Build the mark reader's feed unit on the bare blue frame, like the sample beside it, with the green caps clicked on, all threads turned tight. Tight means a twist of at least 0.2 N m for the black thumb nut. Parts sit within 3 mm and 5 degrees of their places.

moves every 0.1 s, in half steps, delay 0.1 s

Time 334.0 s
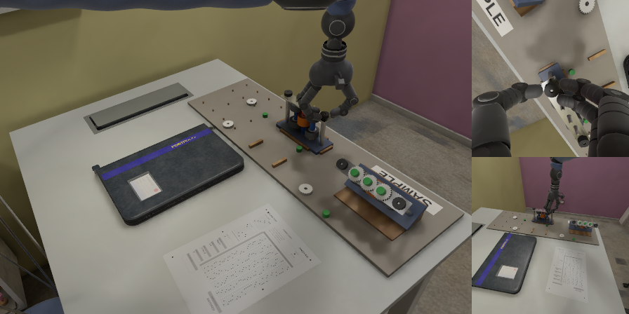C540 R547644460498600500401498484024t500476659i515523660m485522660e512521364

R497496501500428500500
R497496501498428499500
R497496501500434500500
R496496498500460500500
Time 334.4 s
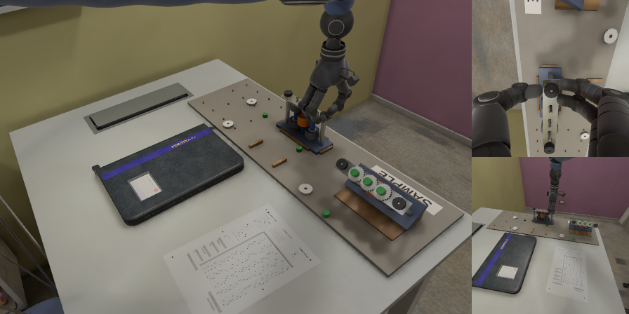C540 R547644460499600499424498435024t500476659i515523660m485522660e512521365

R497496496500486500500
hold
R498496499
Rt500504500i500497501m500496501
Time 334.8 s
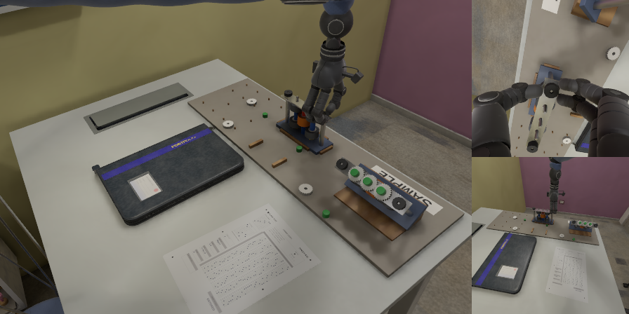C540 R547644460499600499432498426024t500476659i515523660m485522660e512521365

Rt500505500i500496501
Ri500495500m500495500
Rt500504500i500495500m500494500
R496494498t500498500i500495500m500494500
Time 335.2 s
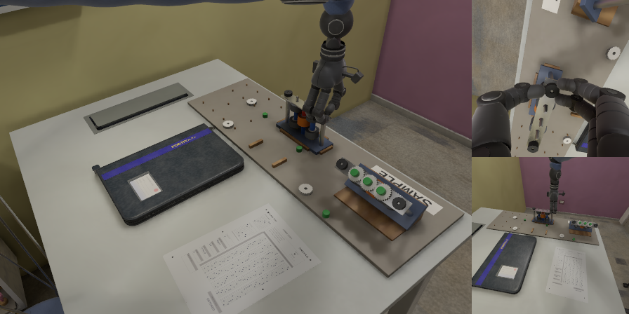C540 R547644460499600499432498426016t500480659i515519660m485518661e512521365

Rt500501498i500498499m500497498
Rt500508494i500494496m500494495
Rt500515491i500490494m500490493
R498496499500502500500t500515491i500489494m500489493
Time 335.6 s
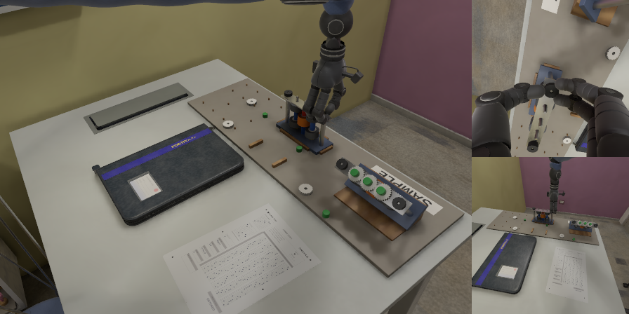C540 R547644460499600499432498426013t500481657i515516659m485516660e512521365

R498494499501516498500t500515492i500488494m500487494
R496494498501530498500t500514493
R496494498500536500500i500489495
R496494498500538500500
